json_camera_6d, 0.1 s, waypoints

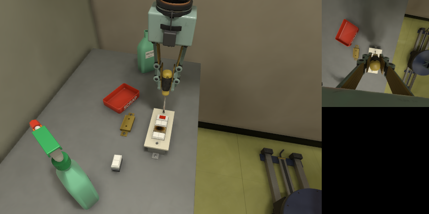R 20 -85 650, -5 68 74, 99 14 -6, 31. Base. Camera 631, 5 -67 -74
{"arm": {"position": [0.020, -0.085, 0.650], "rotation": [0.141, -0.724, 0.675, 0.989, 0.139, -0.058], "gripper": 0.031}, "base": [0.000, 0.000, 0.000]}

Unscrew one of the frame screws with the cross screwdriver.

{"arm": {"position": [0.020, -0.086, 0.648], "rotation": [0.154, -0.722, 0.675, 0.987, 0.148, -0.067], "gripper": 0.000}, "base": [0.000, 0.000, 0.000]}
